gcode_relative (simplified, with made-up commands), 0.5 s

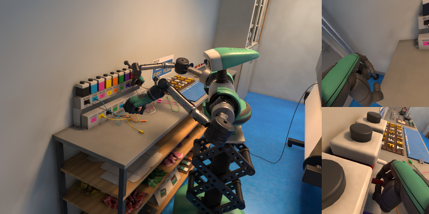R 660 -333 135, 37 -16 -92, -40 -92 0, 0, tips 13 42 101, 18 60 110, 7 45 62, -10 43 56, -22 42 51. L 489 339 222, 25 -12 -96, -89 -41 -18, 13, tips 17 -27 106, 17 -67 108, 6 -43 74, -10 -40 66, -21 -39 60. Base. Camera 209 1455 756, 12 -91 -39, -98 -16 9

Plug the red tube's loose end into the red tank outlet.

T1 G91 G1 X-7.2 Y-0.7 Z-0.5 A0.1 B0.0 C2.3 S0.0
T1 M100 (thumb) -0.2 -2.6 1.7
T1 M100 (index) -0.8 1.6 3.1
T1 M100 (little) -0.4 0.0 1.1
M100 (base) 0.2 0.0 0.0
